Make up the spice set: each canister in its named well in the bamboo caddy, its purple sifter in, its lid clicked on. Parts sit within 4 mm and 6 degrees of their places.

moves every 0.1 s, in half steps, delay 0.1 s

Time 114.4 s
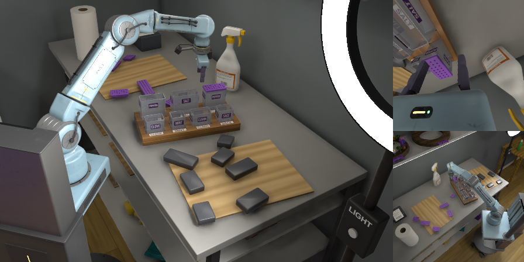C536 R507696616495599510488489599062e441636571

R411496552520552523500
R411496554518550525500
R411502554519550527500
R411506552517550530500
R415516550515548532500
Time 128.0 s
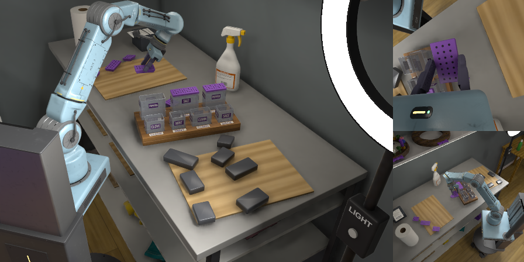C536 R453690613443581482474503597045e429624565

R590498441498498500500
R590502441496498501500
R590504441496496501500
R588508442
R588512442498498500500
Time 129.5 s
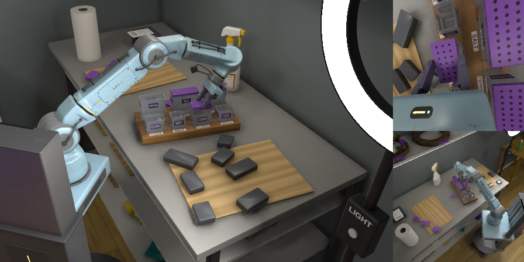C536 R508709576443579475469508595045e467647554

hold
hold
hold
R498506500
R498512500
R500512500
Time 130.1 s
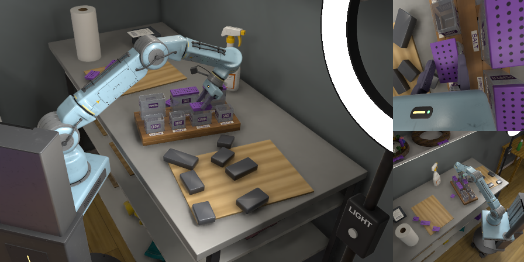C536 R508710576444579475470508595045e467648555

R500510502
R503506506
R505504507
R503504504506500497500
R500504500514500496500
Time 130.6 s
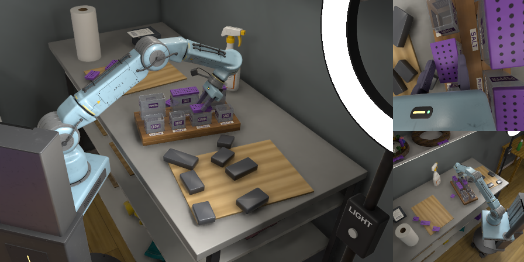C536 R508712577444579475469508595045e467649555

R499502496514500496500
R500504498512500498500
R498508498
R498514498502500500500
R498520498
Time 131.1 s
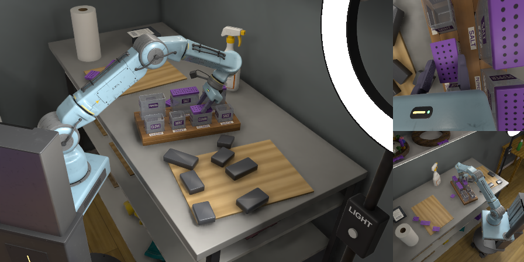C536 R508713577446582483470499595045e467646552

R498522500
R498520500
hold
hold
R498510500502500500513
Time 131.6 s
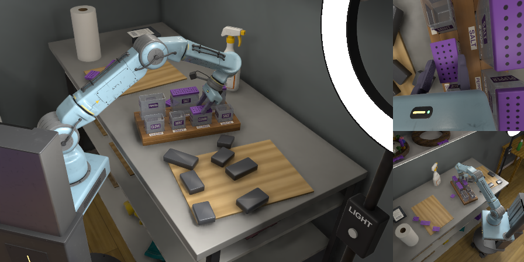C536 R508714577446582483470500595045e467646553

R498502502500500500500
R499492504
R497486509
R499480506
R499466504
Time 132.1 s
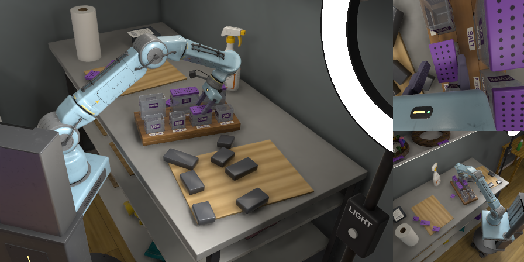C536 R508713578446582482470500595058e466646553

R492448511500502498500
R478440526500504498503
R457450549499510496500
R440464570497518492500
R432484580496526488500
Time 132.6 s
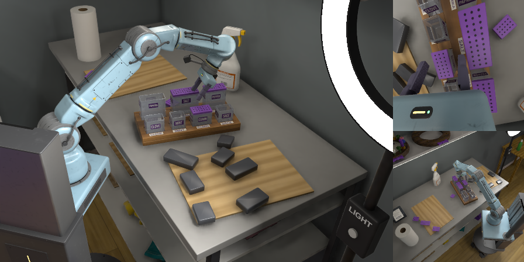C536 R501700586447584485475502597061e460640554

R430496584496532486500
R430500584496538485500
R429500588495544483500
R431500586498546484500
R432502584500546486500
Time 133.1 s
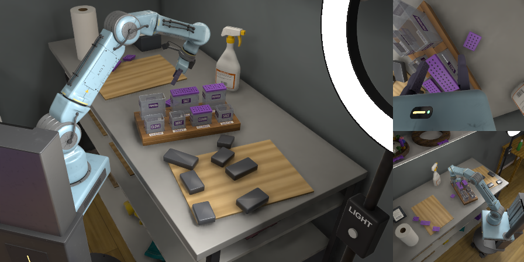C536 R481699609457590499511507599061e443630563

R432502584500548486500
R430500584500548488500
R431500586500548490500
R433500586503548491500
R431500586505548493500
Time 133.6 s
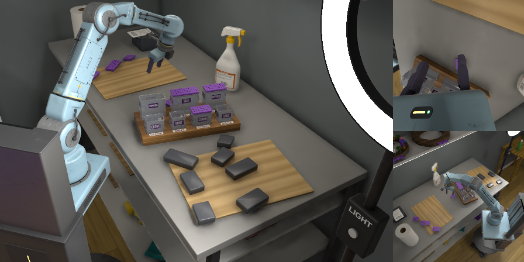C536 R463699633471594515553503584061e425625570

R430500584507548493500
R430500584507550495500
R430500584508550497500
R431500586510548498500
R431500588512548498500
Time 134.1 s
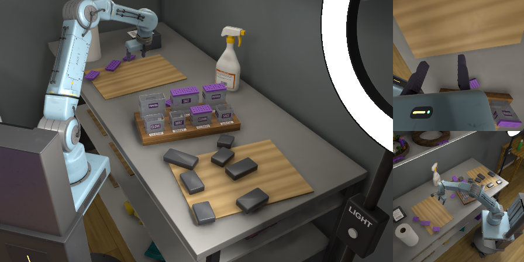C536 R443699656486594532586495551061e407625577

R433500586514548500500
R431500586514546502500
R430502584515546504500
R430506584517546503500
R434522579517542503500
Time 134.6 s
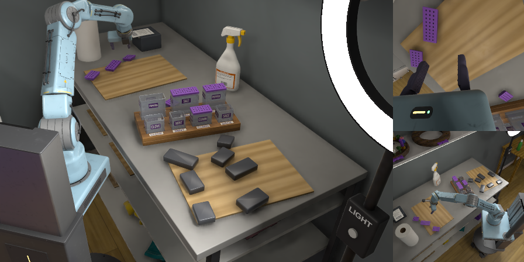C536 R424699679502589546599494508061e388632586

R441542574517538505500
R456570557515530504500
R470588539511522502500
R483586523509514503500
R494574511504508501500
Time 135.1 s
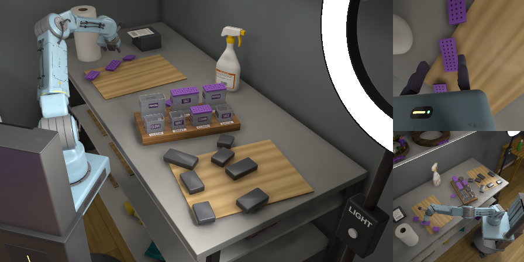C536 R411715695513582555598499478061e372648595

R498552502
R500534500
R502518500
R500510500
R498504500502500500500
